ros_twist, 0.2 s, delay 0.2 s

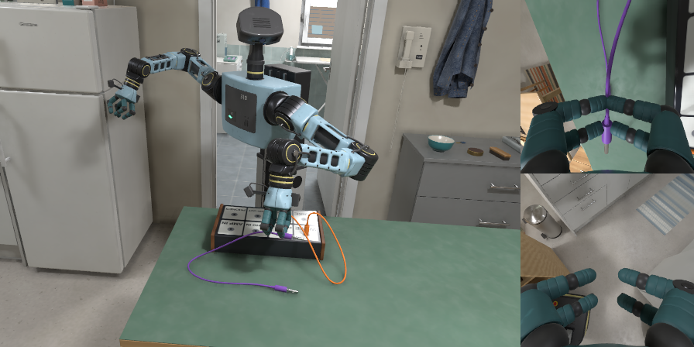R 450 -372 1069, 54 8 -84, 14 -99 0, 24, tips 19 -20 109, 19 20 109, -19 20 109, -19 -20 109. L 386 538 981, 25 22 -94, -76 -55 -34, 0, tips 19 5 107, 19 -6 107, -19 -11 107, -19 11 107. Base. Camera 943 1149 1534, -58 -71 -41, -79 62 5

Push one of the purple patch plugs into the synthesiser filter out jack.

right_twist: {linear: {x: 0.000, y: 0.000, z: 0.000}, angular: {x: 0.00, y: 0.00, z: 0.00}}
right_gripper: {position: 0.024}
right_thumb: {thumb_x: 0.000, thumb_y: 0.000, thumb_z: 0.000}
right_index: {index_x: 0.000, index_y: 0.000, index_z: 0.000}
right_middle: {middle_x: 0.000, middle_y: 0.000, middle_z: 0.000}
right_ring: {ring_x: 0.000, ring_y: 0.000, ring_z: 0.000}
left_twist: {linear: {x: 0.000, y: 0.002, z: 0.011}, angular: {x: 0.02, y: 0.00, z: 0.00}}
left_gripper: {position: 0.000}
left_thumb: {thumb_x: 0.000, thumb_y: 0.000, thumb_z: 0.000}
left_index: {index_x: 0.000, index_y: 0.000, index_z: 0.000}
left_middle: {middle_x: 0.000, middle_y: 0.000, middle_z: 0.000}
left_ring: {ring_x: 0.000, ring_y: 0.000, ring_z: 0.000}
cmd_vel: {linear: {x: 0.000, y: 0.000}, angular: {z: 0.00}}
